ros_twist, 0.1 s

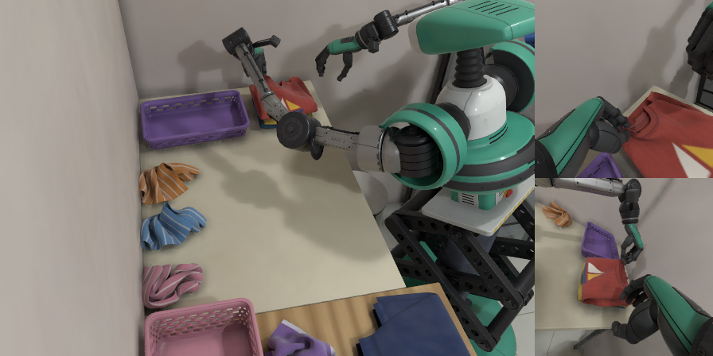R 542 -30 900, 14 13 -98, 84 51 19, 42, tips 15 18 124, 21 75 125, 4 76 125, -13 76 122, -27 78 109. L 705 109 879, -13 -16 -98, -62 78 -4, 0, tips 14 -44 122, 21 -57 126, 4 -55 125, -13 -49 122, -28 -51 109. Base. Camera -289 1068 1772, 51 -51 -69, -70 -71 0

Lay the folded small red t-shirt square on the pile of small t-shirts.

right_twist: {linear: {x: 0.062, y: 0.020, z: -0.002}, angular: {x: -0.02, y: 0.25, z: -0.47}}
right_gripper: {position: 0.046}
right_thumb: {thumb_x: 0.000, thumb_y: 0.000, thumb_z: 0.000}
right_index: {index_x: 0.000, index_y: 0.000, index_z: 0.000}
right_middle: {middle_x: 0.000, middle_y: 0.000, middle_z: 0.000}
right_ring: {ring_x: 0.000, ring_y: 0.000, ring_z: 0.000}
right_little: {little_x: 0.000, little_y: 0.000, little_z: 0.000}
left_twist: {linear: {x: 0.000, y: 0.000, z: 0.000}, angular: {x: 0.00, y: 0.00, z: 0.00}}
left_gripper: {position: 0.000}
left_thumb: {thumb_x: 0.000, thumb_y: 0.000, thumb_z: 0.000}
left_index: {index_x: 0.000, index_y: 0.000, index_z: 0.000}
left_middle: {middle_x: 0.000, middle_y: 0.000, middle_z: 0.000}
left_ring: {ring_x: 0.000, ring_y: 0.000, ring_z: 0.000}
left_little: {little_x: 0.000, little_y: 0.000, little_z: 0.000}
cmd_vel: {linear: {x: 0.000, y: 0.000}, angular: {z: 0.00}}
